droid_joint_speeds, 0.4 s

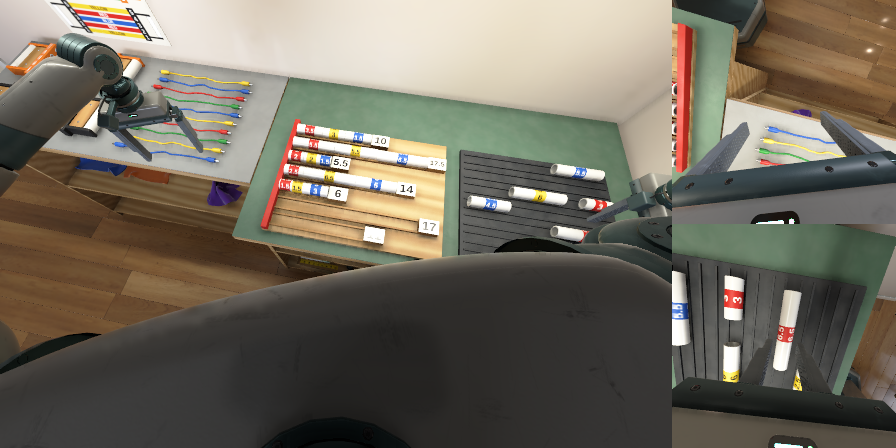R joints 48 105 -99 96 100 -40 -83, 213 -748 885, 0 1 -100, -92 38 0, 42. L joints 62 44 -66 88 70 -92 39, 648 328 948, 0 0 -100, 0 100 0, 128. Torso joints 832. Base. Head -12 68. Camera 110 -14 1532, 37 -8 -93, -21 -98 0

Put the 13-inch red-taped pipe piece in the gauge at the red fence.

[-0.01, -0.01, -0.02, -0.05, 0.05, 0.02, -0.06, 0.67, 0.00, 0.00, 0.00, 0.00, 0.00, 0.00, 0.00, 0.00, 0.000, 0.000, 0.000, 0.000, 0.00, 0.00]
